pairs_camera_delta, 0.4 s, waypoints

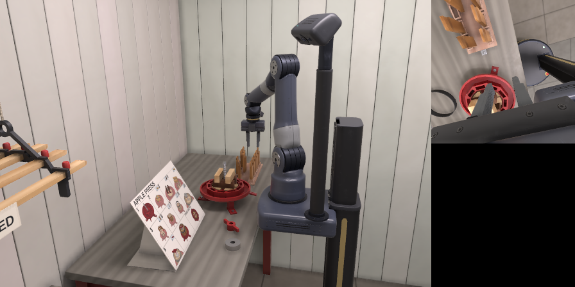R 186 4 1812, 4 95 30, 97 5 -26, 37. Base. Camera 817, -3 -95 -31

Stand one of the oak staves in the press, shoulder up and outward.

position x=+0 y=+0 z=-2 rotation rx=+0.5 ry=+0.4 rz=+0.2 | base forward=-51 left=-70 turn_left=+0.0
